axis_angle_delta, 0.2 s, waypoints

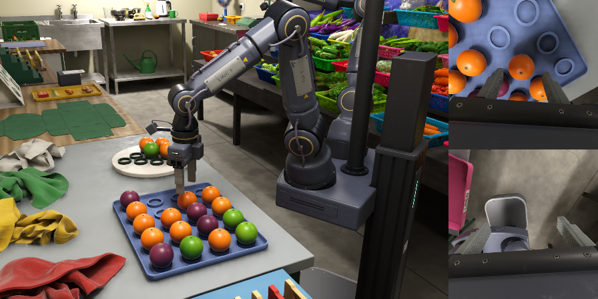R 385 -225 330, 0 0 -100, 0 -100 0, 110. L 238 526 81, 0 0 -100, 29 -96 0, 64. Base. Camera -442 1309 586, 54 -76 -37, -81 -58 0

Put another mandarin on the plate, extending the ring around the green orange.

right position: 0.0 0.0 0.0; rotation: 0.30 -0.95 -0.05 0.1
left position: -0.3 0.3 -0.1; rotation: 0.61 0.62 0.50 0.4
base: 0.0 0.0 0.0
